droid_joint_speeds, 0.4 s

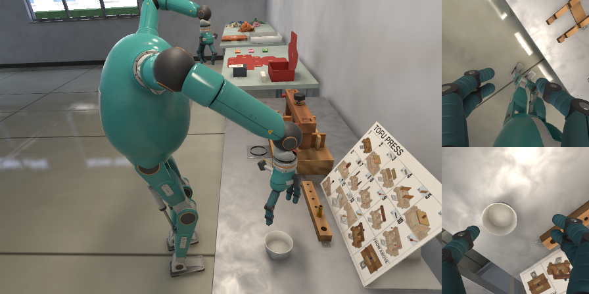R joints 39 109 -69 89 115 -54 -46, 290 -636 867, 1 1 -100, 85 53 2, 99, tips 0 -59 145, 12 58 147, -12 57 147. L joints -3 126 20 125 -57 75 -20, 310 331 1070, 1 0 -100, 51 -86 0, 56, tips 0 37 146, 12 -36 147, -12 -36 146. Torso joints 481. Base. Camera 0 -1159 1418, 20 84 -51, 96 -26 -5

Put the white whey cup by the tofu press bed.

[-0.19, -0.22, -0.12, -0.34, 0.18, 0.21, -0.68, 0.21, 0.000, 0.000, 0.000, 0.000, 0.000, 0.000, 0.000, 0.000, 0.000, 0.00, -0.01, 0.00, 0.00, 0.00, 0.00, 0.00, 0.55, 0.000, 0.000, 0.000, 0.000, 0.000, 0.000, 0.000, 0.000, 0.000, 0.000, 0.000, 0.000, 0.000]
